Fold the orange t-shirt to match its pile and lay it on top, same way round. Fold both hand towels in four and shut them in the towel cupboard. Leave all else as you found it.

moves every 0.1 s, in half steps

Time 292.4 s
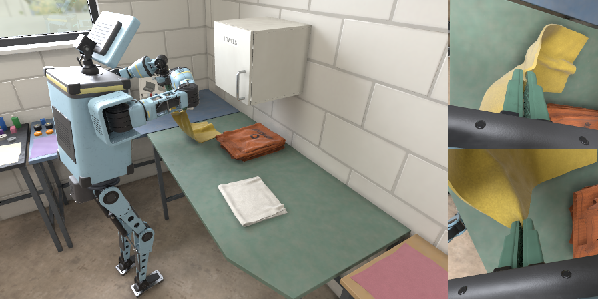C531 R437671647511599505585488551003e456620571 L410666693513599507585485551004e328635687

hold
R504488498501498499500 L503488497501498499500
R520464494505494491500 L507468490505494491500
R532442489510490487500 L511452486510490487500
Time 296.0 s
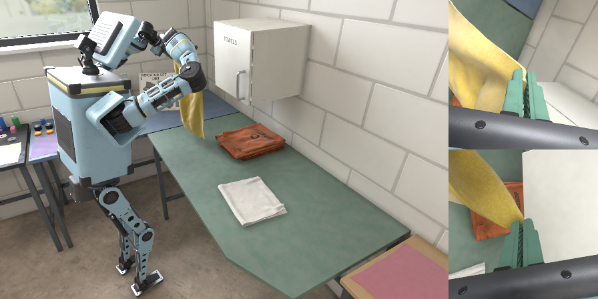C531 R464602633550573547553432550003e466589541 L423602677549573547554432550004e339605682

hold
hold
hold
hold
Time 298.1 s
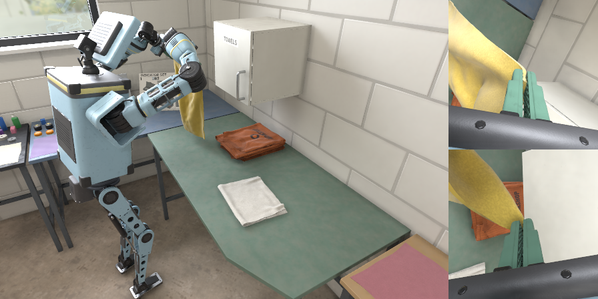C531 R464603633550573546553432550003e466589541 L423603676550573546554432550004e339605682

B487489491
B479483486
L498494487501500499500 B472477481
L498494490 B467472477
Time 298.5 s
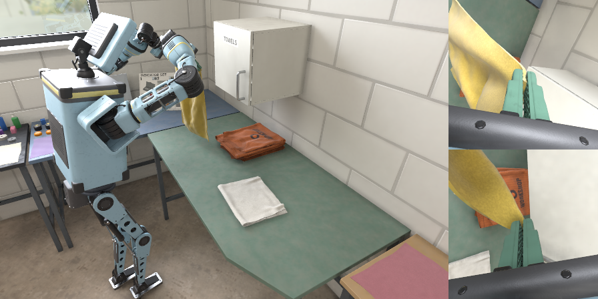C531 R466602614552573544555432548003e464589525 L427602660552573544556432547004e343605672

B463469475
B460468473
B459468473
B460468473
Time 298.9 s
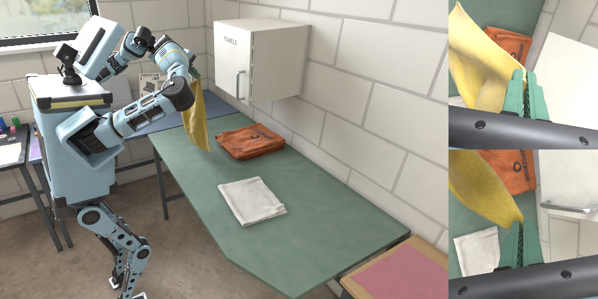C531 R466602582555573540559432543003e457589494 L431602630555573540559432543004e349605650

B463470475
B467473478
B473477481
B480483485
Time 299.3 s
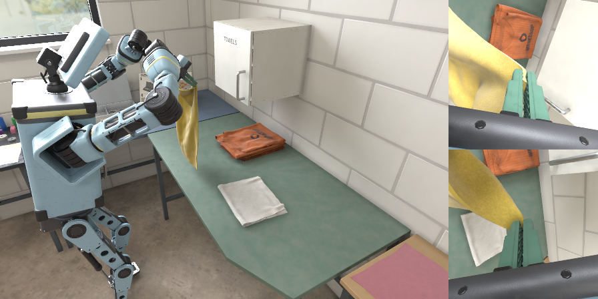C531 R465602555558573536562432539003e450589468 L433602606558573536562432539004e352605631

B486489490
B494495496
hold
hold
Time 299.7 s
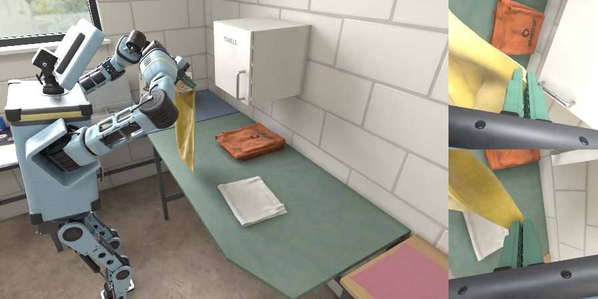C531 R464602552558573535562432538003e448589461 L433602603558573535562432538004e353605626

hold
hold
hold
hold
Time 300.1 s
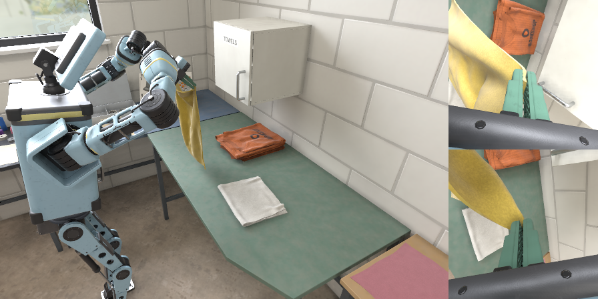C531 R464602552559573535562432538003e448589461 L433602603558573535562432538004e353605626

hold
hold
hold
hold
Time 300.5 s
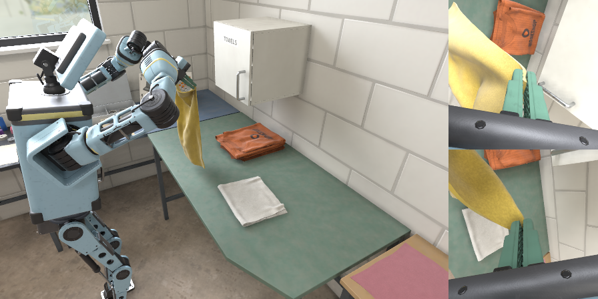C531 R465603552558573535562432538003e448589461 L434602603558573535562432538004e353605626

hold
hold
hold
R494500499 L492502505
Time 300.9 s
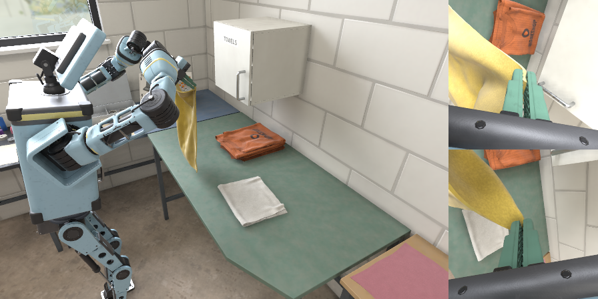C531 R465603552558573535562432538003e448589461 L433602603558573535562432538004e353605626

R485500498500502500500 L483502509500502500500
R480500498500504500500 L478500513500504500500
R478500498 L478500513e475494515
R480502498502504501500 L481502512500502500500e470490515
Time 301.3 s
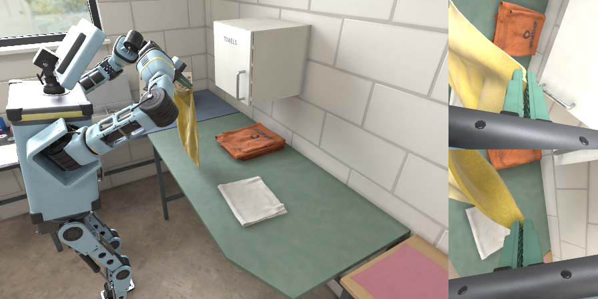C531 R460603551559573534563432537003e447588462 L429603606559573534563432537004e349605629

R483500497 L482502510500504500500e473492514
R483500497500502500500 L480500509e476498513
R483502497500504500500 L482504510
R489498498 L489498507500502500500
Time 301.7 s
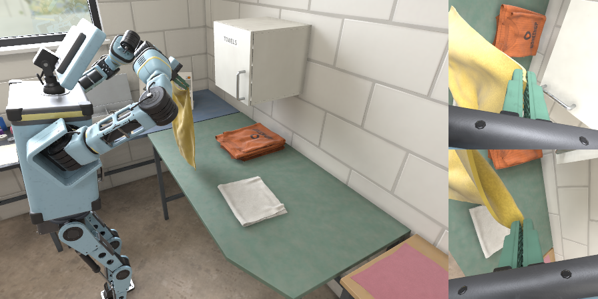C531 R457603551560573533564432535003e447587462 L425603607560573533564432536004e343604632

hold
hold
L501500498
hold
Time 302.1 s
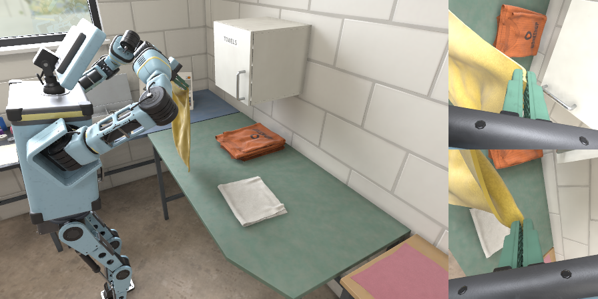C531 R457603550560573533564432535003e447587463 L425603608560573533564432536004e343605632

hold
hold
hold
hold
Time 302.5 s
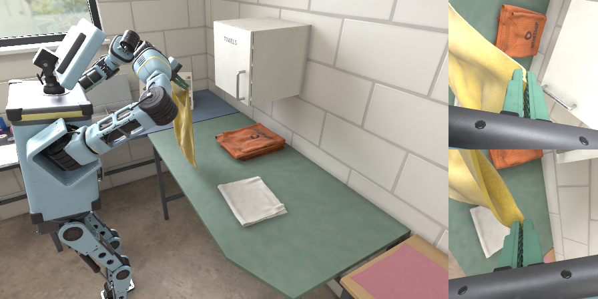C531 R457603550560573533564432535003e447587463 L425603608560573533564432536004e343605632

hold
hold
hold
hold
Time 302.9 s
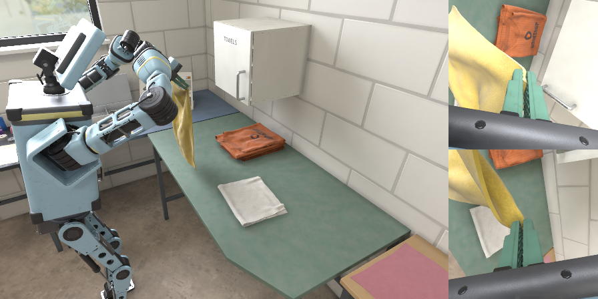C531 R457603550560573533564432535003e447587463 L425603608560573533564432536004e343605632

hold
hold
hold
hold
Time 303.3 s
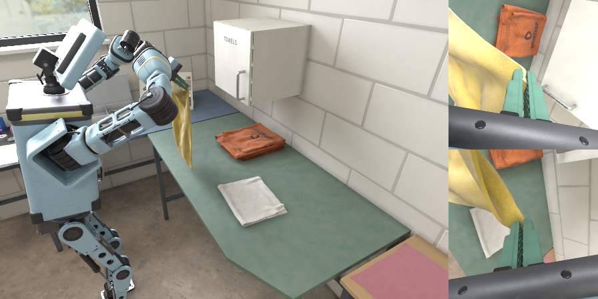C531 R457603550560573533564432535003e447587463 L425603608560573533564432536004e343605632

hold
hold
hold
hold
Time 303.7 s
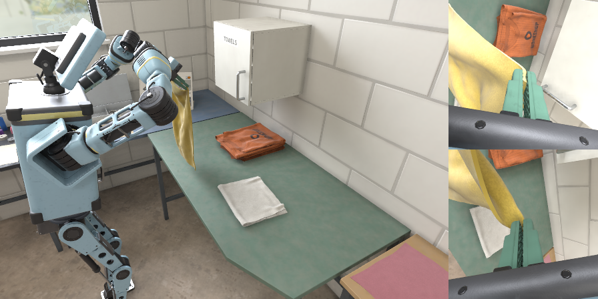C531 R457603550560573533564432535003e447587463 L425603608560573533564432536004e343605632

hold
hold
R488510493499500502500 L487510494
R476522485 L477522488501500503500
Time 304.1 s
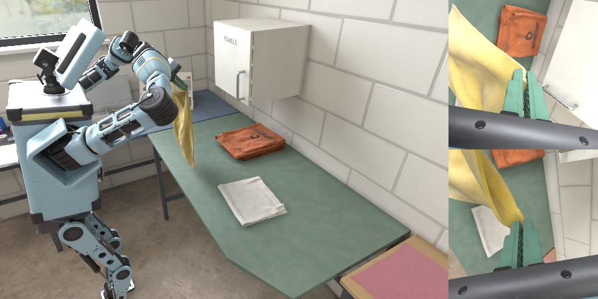C531 R455605549559574533564432536003e447588462 L423605607559573533564432536004e342605632

R473526483500500504500 L472526485500500504500
R473524483 L472524485498500503500
R473524483498500503500 L473524486498500503500
R474524484498500503500 L473526486e479498508
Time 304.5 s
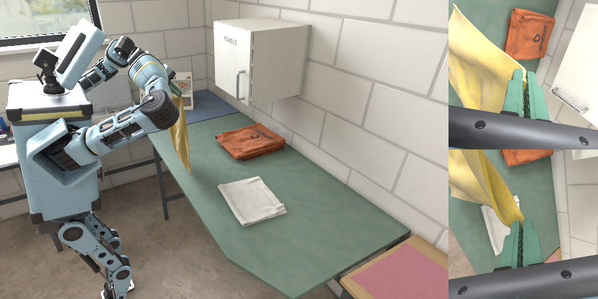C531 R449610546558575532566434536003e448589460 L417610604558575532566434536004e340608634

R474526484498500503500 L473526486498502503500e473488509
R476526485498500503500 L475524487498502503500e479496508
R491528495 L490528497e491510506
R509526505 L509528505e496514502
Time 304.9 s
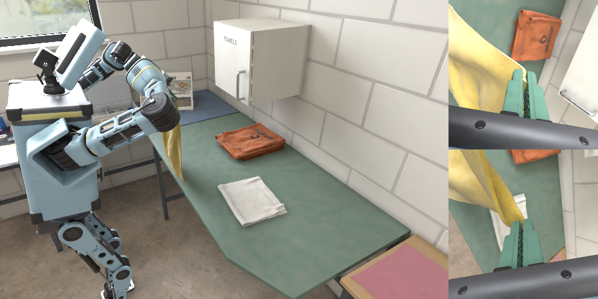C531 R446616544556576531567436537003e449591459 L414616602557576531567435537004e335607636

R517532510 L517532510
R518530509 L517528510
R516532508 L514532511
R518530509 L517530510
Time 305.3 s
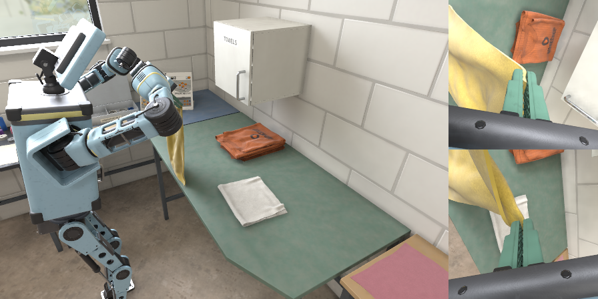C531 R450623546556577531567436537003e450595459 L417623604557576531567435537004e335611636

R530526516 L529526518
R540524522501500498500 L542526523501500498500
R546524525 L547522526
R547522526502500497500 L546522525
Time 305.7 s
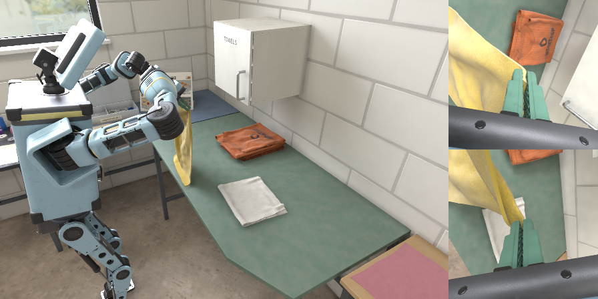C531 R459628551557576531566435537003e451599461 L426628610557576531566435537004e338615636

R547522524 L546522525504500498500
R545522522 L546522525
R547524524503500499500 L546522525
R546522525502500497500 L544522527502500497500
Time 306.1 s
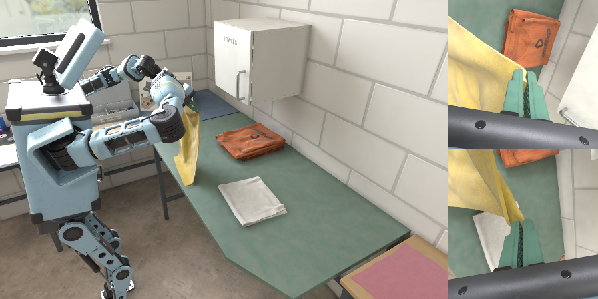C531 R469633556558575532566434536003e452604463 L437633615558575533566434536004e342618634

R546522525502500497500 L546522525
R546522525 L546522525
R547522524501500498500 L544520527502500497500
R547522524502500497500 L546522525
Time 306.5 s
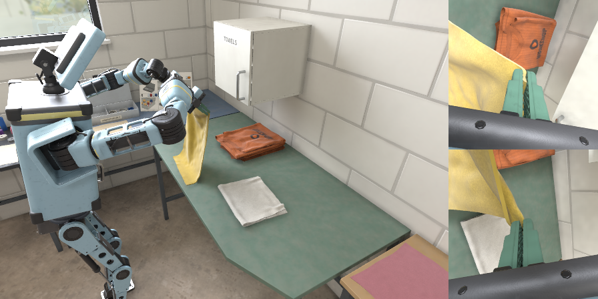C531 R479638562559574533565433536003e452607467 L447638621559574533564432535004e346621632

R542524523 L542524523
R540524522 L540524522502502497500
R539524521501500498500 L538522523
R539524521502500497500 L538522523
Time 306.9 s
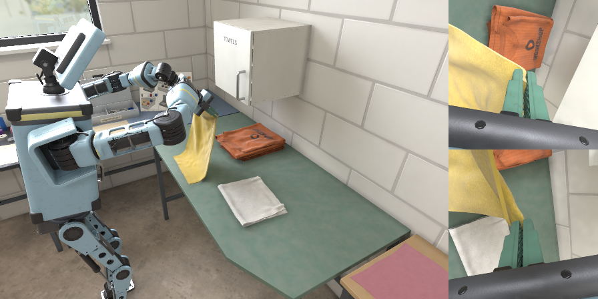C531 R488643567560573533564431535003e452611471 L456643626560572533564431534004e351624630

R539524521 L539524521501500498500
R539524521 L539524521502500497500
R539524521501500498500 L539524524
R539524521502500497500 L539524521
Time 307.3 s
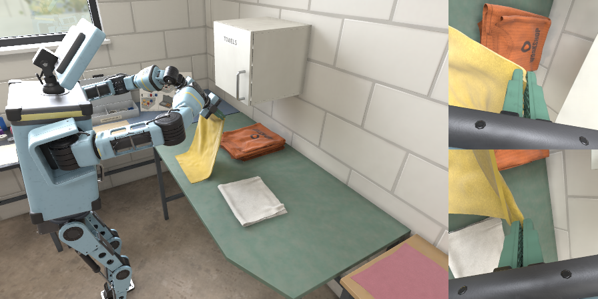C531 R497649572561572534563431535003e451614476 L465649631561572534563430534004e356626626

R540524519 L539524521501500498500e525498482
R540524519 L538522523502500497500e525496482
R539524521501500498500 L538522523502500497500e527502479
R539522521502500497500 L539522521
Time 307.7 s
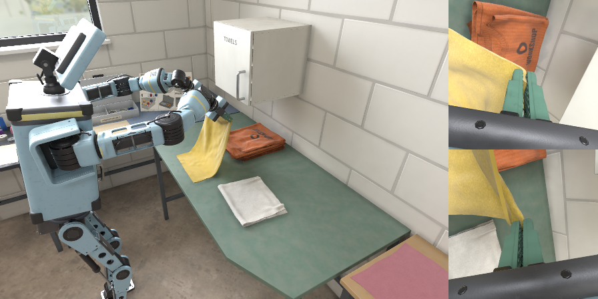C531 R506654577561571534562430534003e449618483 L473654636562571534562429534004e362626621

R539524521 L539522521501500498500
R537522520 L537520520502500497500
R523514512501500498500 L522514513
hold
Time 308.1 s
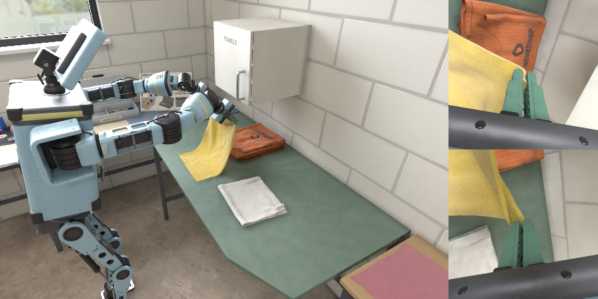C531 R512658580562570535561429534003e445621490 L480658639563570535561428533004e368627615

hold
hold
hold
hold
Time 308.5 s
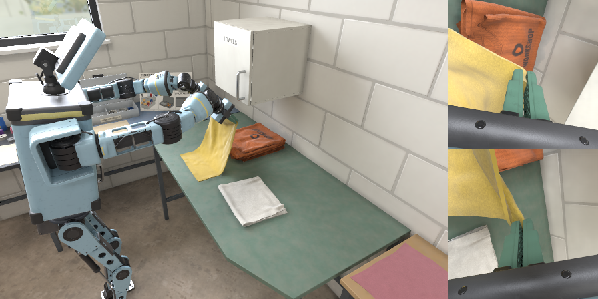C531 R512658580562570535561429534003e445621490 L479658639563570535561428533004e368627615

L501500503
R500500500 L501500503
hold
hold
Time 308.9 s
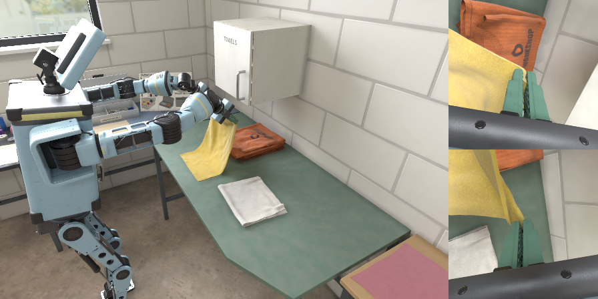C531 R512658580562570535561429534003e445621490 L479658639563570535561428533004e368627615

hold
hold
hold
hold
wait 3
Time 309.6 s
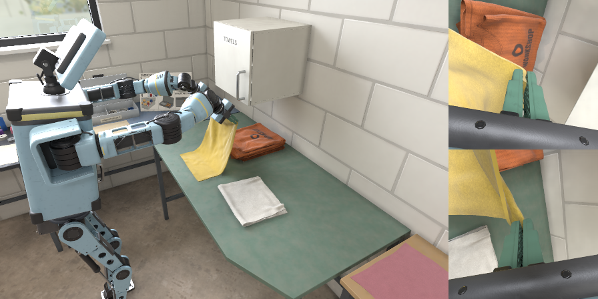C531 R512658580562570535561429534003e445621490 L479658639563570535561428533004e368627615

R501518503501502498500 L500518504
R499536506 L500538507
R500548507498502499500 L502548508500502500500
R501542505 L503540511
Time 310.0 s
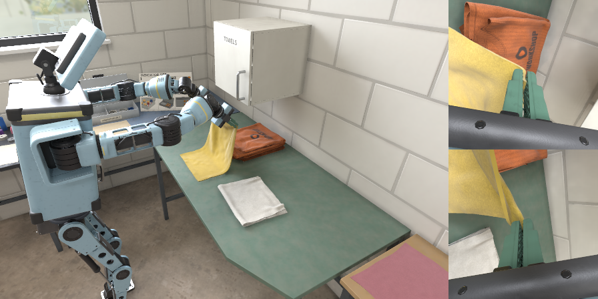C531 R512665581563570534561428533003e444625492 L480665641563570534561428533004e368631614

R499540506500502500500 L501540510
R499542506 L502542508
R500544504500502500500 L502542508500502500500
R500544504 L502542508
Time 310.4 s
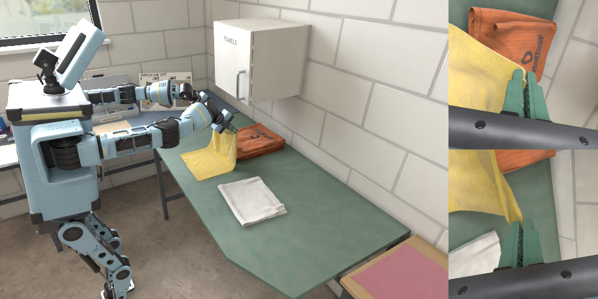C531 R512674582563570533562428533003e442630495 L480674643563570534562428533004e369635613

R501542505501502498500 L502542508501502498500
R498544503500504500500 L498542508
R483538497498502503500 L485538498499502502500
R471536487495500509500 L470536489498500503500
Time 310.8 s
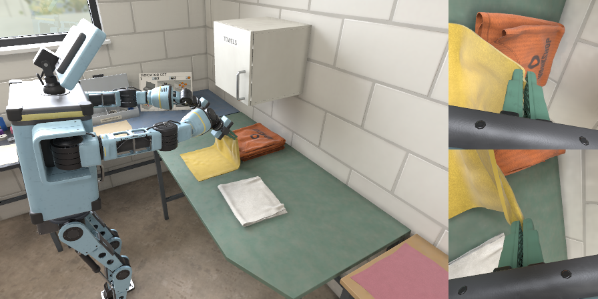C531 R510683583563571532563429532003e440634497 L479683643564570532562429532004e368639612

R465536481494500510500 L463536484500500504500
R462536482494500513500 L462538482499500506500
R464536483494500513500 L462538482497500505500
R464536483493500512500 L463538484497500505500
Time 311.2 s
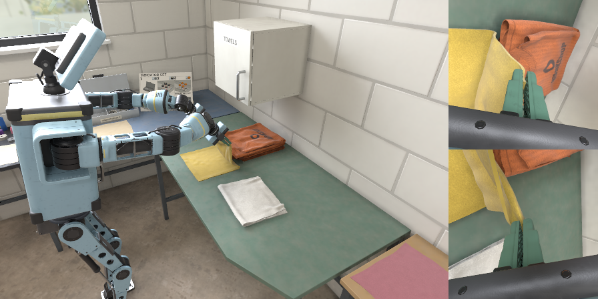C531 R502691579557577529568436535003e443636492 L471691640561573532564431533004e360644619

R462538482493502512500 L463536484497502505500
R461536483494502513500 L464536483497502505500
R464536483494500513500 L464536483497500505500
R465536481493500512500 L462536482497500505500e475510515
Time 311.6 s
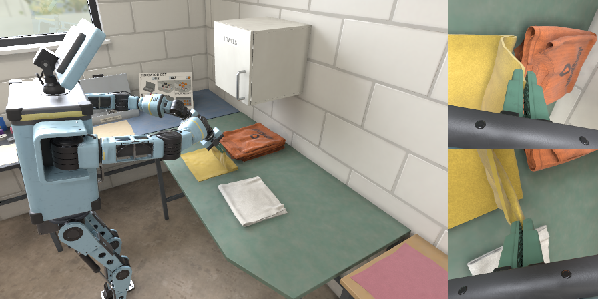C531 R494699575550583525574444538003e444639489 L463699636558575530567434535004e354648622

R464534483494500510500 L464534483500500504500
R462534482495500511500 L464534483500500504500
R463536480495500511500 L463536480497500505500
R465534481495500509500 L464534483497500505500
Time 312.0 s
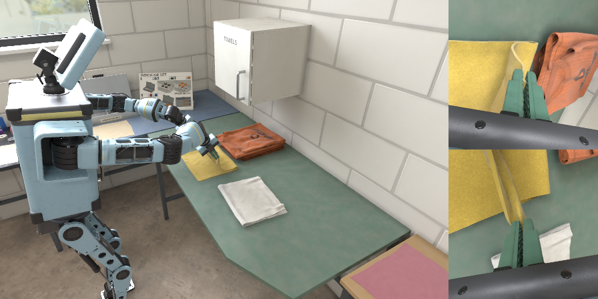C531 R486707571543588522578452540003e445642486 L455707632556578529569437536004e348651625

R464534483495500509500 L464534483498502503500
R464534483494500510500 L464534483498502503500
R465534481495502511500 L463534480497500505500
R465532481497502510500 L465534481
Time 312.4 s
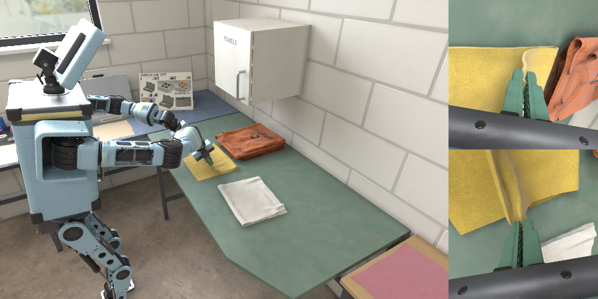C531 R478714567537591519581459541003e445645483 L447714628554580528571439537004e343655627

R463534480495500509500 L465534481498500503500e480510506
R466532482495500509500 L465532484498502503500
R478520489496500507500 L478518489498502503500
hold
